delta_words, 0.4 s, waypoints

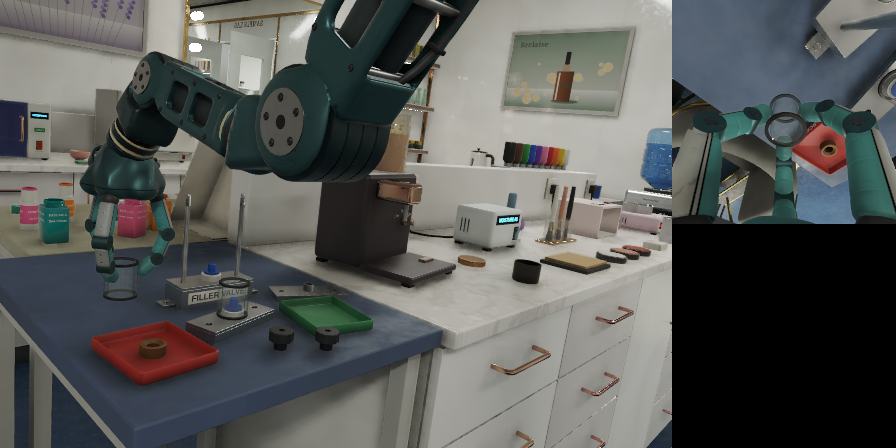R -258 206 677, 0 100 0, 85 0 -52, 35, tips 0 -23 152, 23 13 152, -23 14 152. Camera 1160, 2 18 98, 99 -11 0

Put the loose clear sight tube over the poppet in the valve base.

R right 16 up 88 away 15 cw 1 close 15t500512495i485492493m515492493
